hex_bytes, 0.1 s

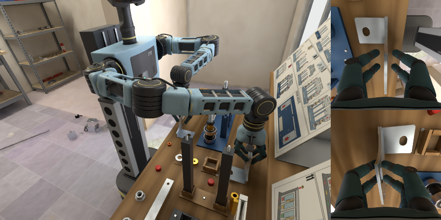R 236 493 419, 0 100 0, -91 0 41, 2, tips 19 -20 129, 19 -2 125, -19 0 125, -19 -18 129. L 37 492 666, 0 100 0, -89 0 45, 25, tips 18 21 131, 19 -21 131, -19 -21 131, -19 21 131. Base. Camera 543, -5 55 83, 100 10 0

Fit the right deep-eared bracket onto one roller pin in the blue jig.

800800800800800800FFE800800800800800800800800800800800800800800800800800800C4D800800800800800800800800800800800800800800800
